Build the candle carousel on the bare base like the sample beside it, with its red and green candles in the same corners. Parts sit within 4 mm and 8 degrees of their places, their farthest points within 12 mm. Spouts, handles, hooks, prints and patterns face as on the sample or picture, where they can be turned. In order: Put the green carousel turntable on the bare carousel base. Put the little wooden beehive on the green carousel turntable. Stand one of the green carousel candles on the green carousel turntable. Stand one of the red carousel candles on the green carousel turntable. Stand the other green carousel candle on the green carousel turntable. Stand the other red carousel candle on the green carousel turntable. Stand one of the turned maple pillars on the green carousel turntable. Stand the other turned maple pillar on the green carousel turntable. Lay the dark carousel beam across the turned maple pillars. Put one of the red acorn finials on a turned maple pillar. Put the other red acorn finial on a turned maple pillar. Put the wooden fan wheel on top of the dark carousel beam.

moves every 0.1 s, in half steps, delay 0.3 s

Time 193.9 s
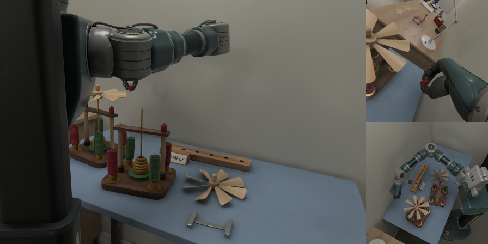C516 R446544538500600500412500547011t515534624i524559626m506559625r490542556l478542551e526491469

hold
hold
R499498496500500500500 B499500499
B495499492
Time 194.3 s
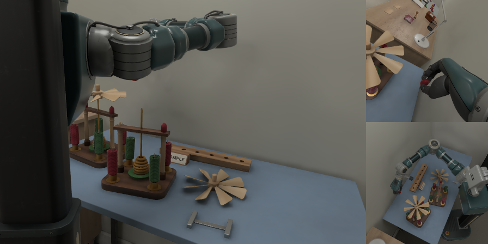C516 R449536537500600500415500553011t515534624i524559626m506559625r490542556l478542551e528488466

B487498478
B477497461
R501496492 B469496446
B462495436
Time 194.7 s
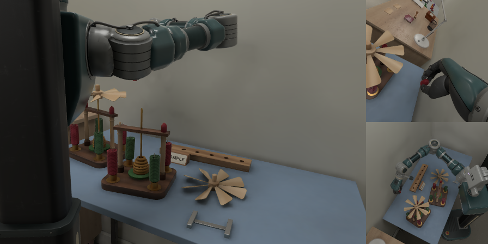C516 R451536536500600500416501555011t515534624i524559626m506559625r490542556l478542551e530488462

B458494429
B456495427
B458495428
B461496433
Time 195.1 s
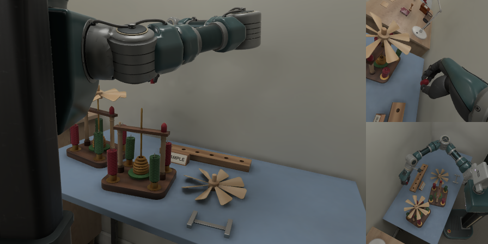C516 R478536517500600500426500567011t515534624i524559626m506559625r490542556l478542551e545488428

B466496441
B473497453
B482497468
B491499484
